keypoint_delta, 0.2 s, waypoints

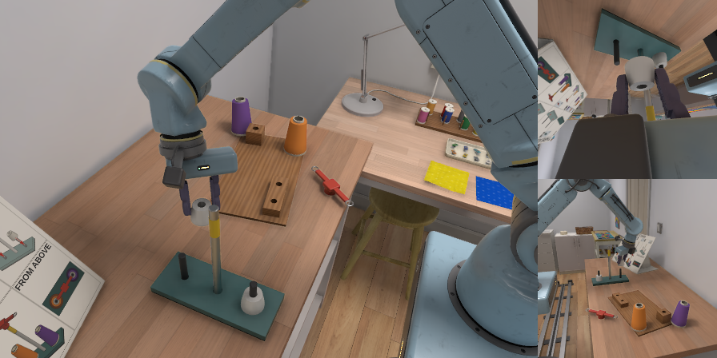R -100 446 443, 9 94 -33, 96 0 27, 34. Camera 587, 4 65 76, 100 -6 0

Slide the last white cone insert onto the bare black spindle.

R480514468504500501495500499
